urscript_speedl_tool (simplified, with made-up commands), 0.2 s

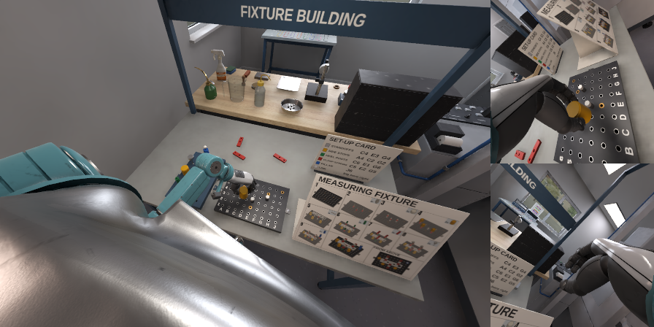R 499 275 169, 32 83 47, 46 -56 68, 26, tips 15 26 125, 24 67 125, 6 67 126. L -7 609 333, 0 100 0, -96 0 -28, 32, tips 15 -24 124, 23 -70 125, 7 -70 125. Base. Head 34 52. Camera 723, 0 79 62, 100 0 0

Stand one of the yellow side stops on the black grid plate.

right: speedl(in_tool([0.000, 0.000, 0.000, 0.00, 0.00, 0.00]), a=5)
right: rq_move(186)
right: set_thumb([0.000, 0.000, 0.000])
right: set_index([0.000, 0.000, 0.000])
right: set_middle([0.000, 0.000, 0.000])
left: speedl(in_tool([0.166, -0.146, -0.004, 0.02, 0.05, 0.18]), a=5)
left: rq_move(211)
left: set_thumb([0.000, 0.000, 0.000])
left: set_index([0.000, 0.000, 0.000])
left: set_middle([0.000, 0.000, 0.000])
set_base([0.000, 0.000, 0.00])
set_head([0.00, 0.00])
